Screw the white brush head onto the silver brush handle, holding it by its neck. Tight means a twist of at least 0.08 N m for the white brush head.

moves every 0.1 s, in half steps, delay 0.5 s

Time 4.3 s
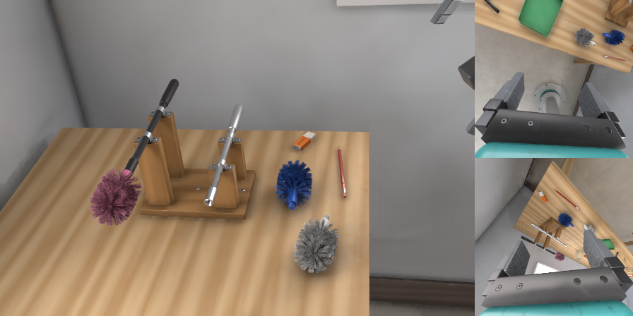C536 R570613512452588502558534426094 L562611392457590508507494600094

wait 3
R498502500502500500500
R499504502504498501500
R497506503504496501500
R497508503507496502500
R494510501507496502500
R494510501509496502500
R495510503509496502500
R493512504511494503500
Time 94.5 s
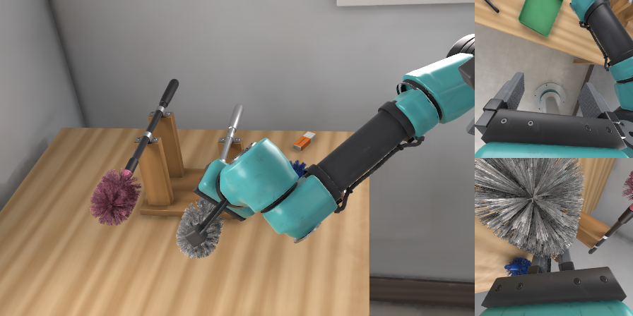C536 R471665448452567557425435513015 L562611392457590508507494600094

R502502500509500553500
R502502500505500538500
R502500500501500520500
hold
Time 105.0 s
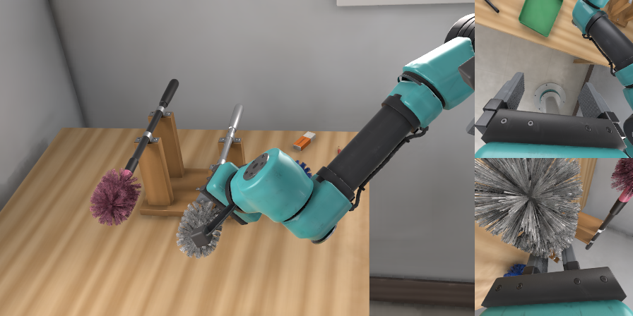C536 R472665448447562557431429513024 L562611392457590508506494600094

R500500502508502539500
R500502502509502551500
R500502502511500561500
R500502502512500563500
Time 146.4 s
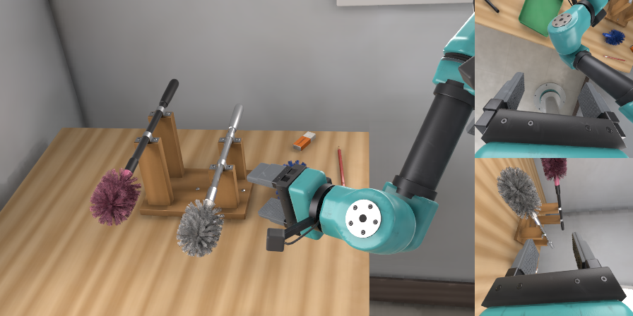C536 R494647431423515562483401503060 L562611392457590508507494600094

hold
hold
hold
hold
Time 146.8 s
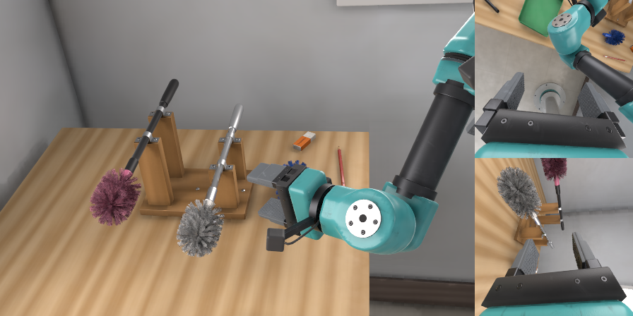C536 R494647431423515562483401503060 L562611392457590508507494600094

done
